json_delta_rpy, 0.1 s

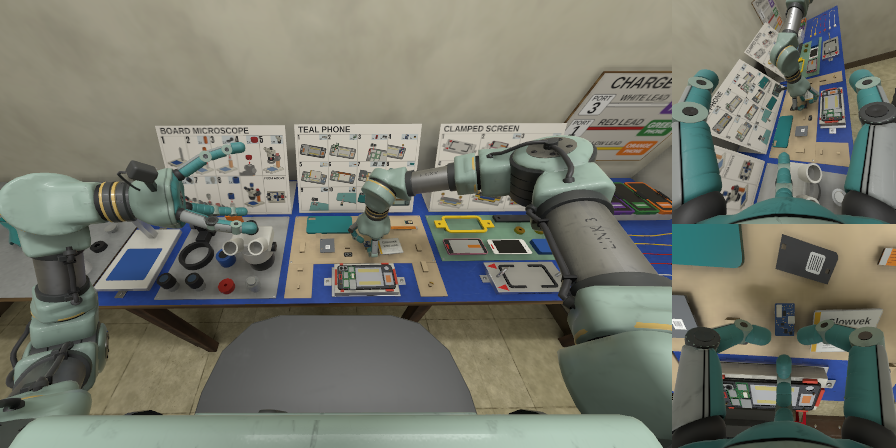R 516 -101 28, 4 2 -100, -44 -90 -3, 32, tips 0 -24 132, 21 12 133, -21 12 132. L 405 169 331, 36 -90 -26, -92 -38 3, 142, tips 0 82 147, 71 -41 147, -71 -41 147. Base. Head 0 49. Camera 105 2 601, 66 0 -75, 0 -100 0

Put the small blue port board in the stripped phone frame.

{}
